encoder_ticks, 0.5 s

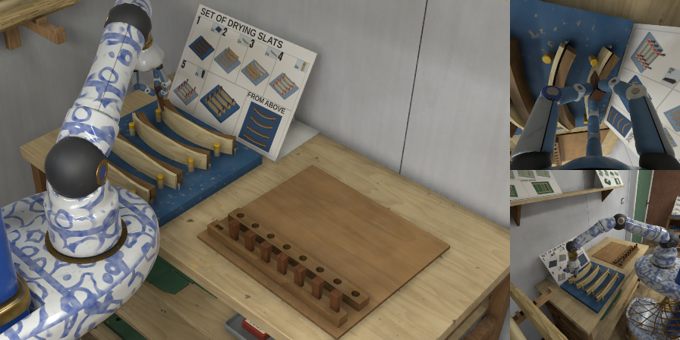R joints -28 61 28 60 -40 61 83, 573 386 139, 22 -5 -97, 90 -37 22, 14, tips 0 -12 143, 16 5 145, -16 6 145. Torso joints 560. Base. Camera -571 -1032 1240, 59 54 -60, 69 -73 2
1730,2747,2362,2725,1588,2737,2988,14,0,-12,143,16,5,145,-16,6,145,560,0,0,2048

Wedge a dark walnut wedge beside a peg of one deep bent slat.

1706,2805,2355,2640,1588,2753,2969,0,0,-12,143,6,3,141,-6,4,141,560,0,0,2048
